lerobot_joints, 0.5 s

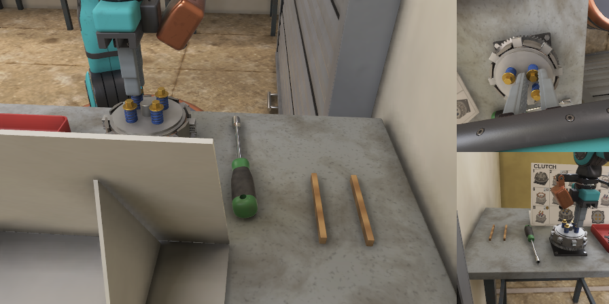R joints -19 -8 112 0 75 -69, 540 166 116, 0 0 -100, -100 3 0, 17. Camera 1064 285 391, -79 2 -61, 3 100 0
{"j1.pos": -19.2, "j2.pos": -7.9, "j3.pos": 112.4, "j4.pos": -0.2, "j5.pos": 75.4, "j6.pos": -69.2, "grip.pos": 15}

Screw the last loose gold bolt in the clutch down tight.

{"j1.pos": -19.1, "j2.pos": -8.0, "j3.pos": 112.5, "j4.pos": 0.0, "j5.pos": 75.2, "j6.pos": -141.7, "grip.pos": 15}
